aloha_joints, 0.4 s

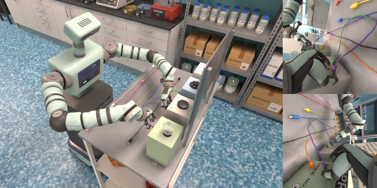R joints 96 56 -69 80 128 -62 -48, 636 -94 126, 46 5 -89, -11 99 0, 12, tips 15 22 91, 14 57 91, 5 36 62. L joints 77 50 -47 85 109 -70 -40, 634 104 80, 49 -2 -87, 7 100 1, 12, tips 14 -22 90, 14 -57 92, 5 -36 62. Torso joints 188. Base. Camera 886 -606 864, -39 62 -68, 84 54 1
[1.348, 0.875, -0.826, 1.483, 1.902, -1.225, -0.696, 0.15, 0.014, -0.022, 0.090, 0.014, -0.057, 0.092, 0.005, -0.036, 0.062, 1.668, 0.969, -1.205, 1.405, 2.236, -1.077, -0.843, 0.15, 0.015, 0.022, 0.091, 0.014, 0.057, 0.091, 0.005, 0.036, 0.062, 0.188, 0.000, 0.000, 0.000]

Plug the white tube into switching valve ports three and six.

[1.278, 1.141, -0.813, 1.813, 1.753, -1.163, -0.320, 0.15, 0.014, -0.022, 0.091, 0.014, -0.057, 0.092, 0.005, -0.037, 0.062, 1.788, 1.081, -1.366, 1.740, 1.848, -0.897, -0.250, 0.16, 0.015, 0.021, 0.091, 0.014, 0.057, 0.091, 0.005, 0.036, 0.062, 0.188, 0.000, 0.000, 0.000]
